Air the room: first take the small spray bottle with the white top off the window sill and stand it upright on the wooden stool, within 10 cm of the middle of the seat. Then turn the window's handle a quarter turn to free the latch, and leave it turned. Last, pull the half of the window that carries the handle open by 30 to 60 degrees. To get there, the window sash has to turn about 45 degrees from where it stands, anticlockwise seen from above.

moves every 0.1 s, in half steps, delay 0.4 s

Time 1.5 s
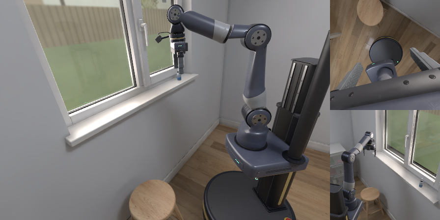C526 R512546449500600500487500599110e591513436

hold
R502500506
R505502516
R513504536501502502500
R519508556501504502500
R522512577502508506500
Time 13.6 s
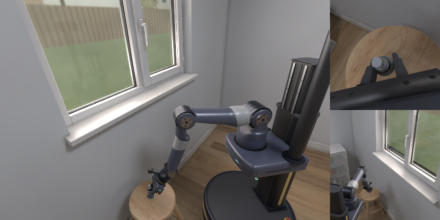C526 R457724415436577492489500599035e516596423

hold
hold
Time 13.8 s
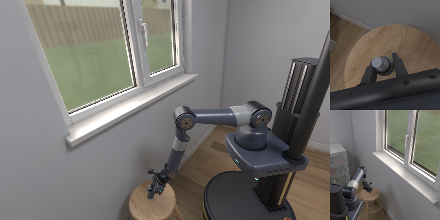C526 R457724416436576492489500599035e516596423

R501496502
hold
hold
R501498502
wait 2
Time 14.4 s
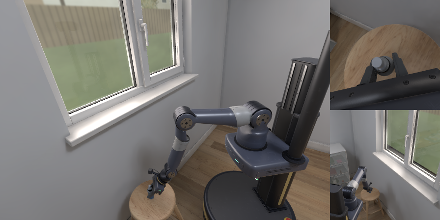C526 R457724416436576492489500599035e516596423

R501500502
R501506502
R500510500
R502510499
R503510500
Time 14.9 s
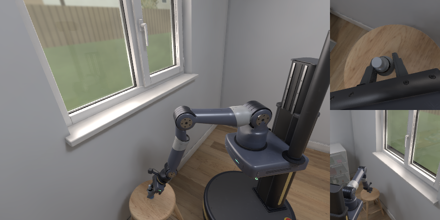C526 R457724416436576492489500599035e516596423

R501510502
R501508502
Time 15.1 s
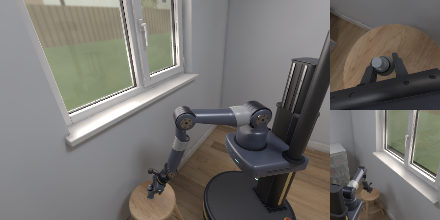C526 R456725416436576492489500599035e515598423

R500508500
R501498502
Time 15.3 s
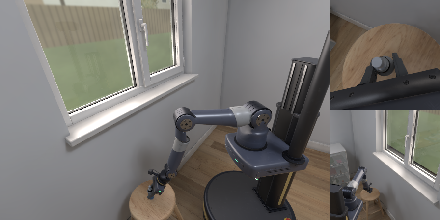C526 R457726416436577492489500599035e515599423

R503498500
hold
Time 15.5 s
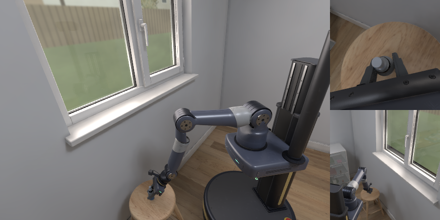C526 R457727416436577492489500599035e515600423

hold
hold
